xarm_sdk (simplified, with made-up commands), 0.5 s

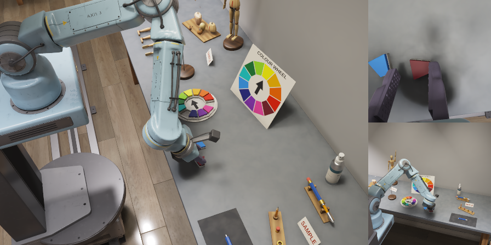R 462 -334 694, 50 -3 -87, -6 -100 -1, 39. Camera 271 -939 1576, 16 64 -75, 95 -32 -7
arm.set_servo_cartesian([462.1, -334.2, 694.2, -179.6, -30.1, -3.7])
arm.set_gripper_position(459)

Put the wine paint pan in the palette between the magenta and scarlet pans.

arm.set_servo_cartesian([462.1, -336.4, 689.9, -179.6, -30.2, -4.1])
